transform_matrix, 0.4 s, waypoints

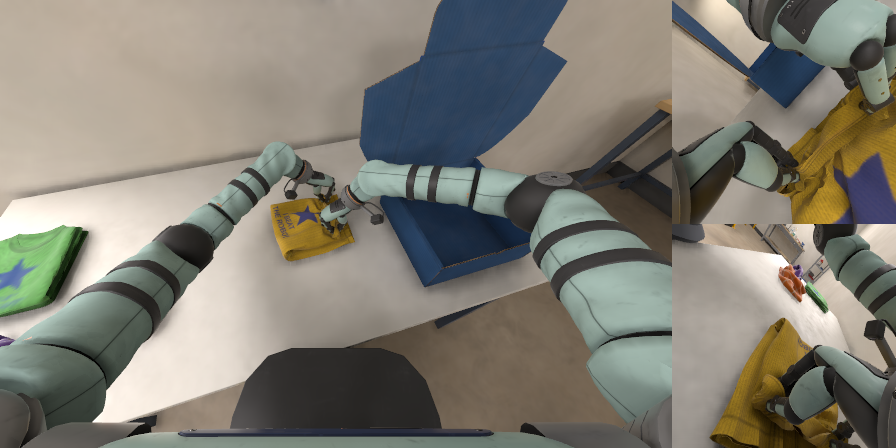R 484 10 35, 0 0 -100, -10 100 0, 1, tips 12 23 104, 17 36 103, 4 37 105. L 602 30 35, 2 -6 -100, -30 95 -7, 0, tips 12 -29 105, 18 -40 105, 3 -40 104. Base. Head 0 48. Camera 134 0 564, 57 0 -82, 0 -100 0
right matrix: -0.995 -0.097 0.003 0.484 -0.097 0.995 0.002 0.010 -0.003 0.002 -1.000 0.035; gripper: 0.001; thumb: 0.012 0.023 0.104; index: 0.017 0.036 0.103; middle: 0.004 0.037 0.105
left matrix: -0.953 -0.303 0.021 0.602 -0.303 0.951 -0.063 0.030 -0.001 -0.066 -0.998 0.035; gripper: 0.000; thumb: 0.012 -0.029 0.105; index: 0.018 -0.040 0.105; middle: 0.003 -0.040 0.104
base: 0.000 0.000 0.000
head: -0.001 0.836

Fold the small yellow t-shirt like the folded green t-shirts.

right matrix: -0.995 -0.097 0.002 0.485 -0.097 0.995 0.001 0.005 -0.002 0.001 -1.000 0.034; gripper: 0.018; thumb: 0.013 0.021 0.104; index: 0.018 0.058 0.106; middle: 0.004 0.058 0.106
left matrix: -0.953 -0.303 0.018 0.603 -0.303 0.950 -0.071 0.026 0.004 -0.073 -0.997 0.035; gripper: 0.016; thumb: 0.013 -0.022 0.104; index: 0.018 -0.057 0.106; middle: 0.004 -0.055 0.105
